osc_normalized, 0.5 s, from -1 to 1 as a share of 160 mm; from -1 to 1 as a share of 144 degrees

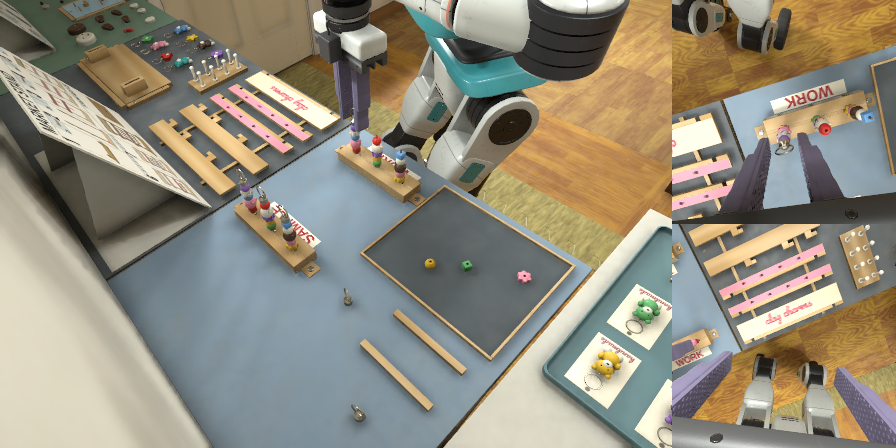R 367 69 262, 0 0 -100, 0 -100 0, 128. L 319 293 102, 0 0 -100, -39 92 0, 35. Base. Camera 423 913 565, -5 -64 -77, -98 18 -8

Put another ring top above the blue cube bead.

[0.000, 0.000, 0.000, 0.000, 0.000, 0.000, -1.00, 0.003, 0.024, 0.289, 0.000, 0.000, 0.000, 0.46, 0.000, 0.000, 0.000]
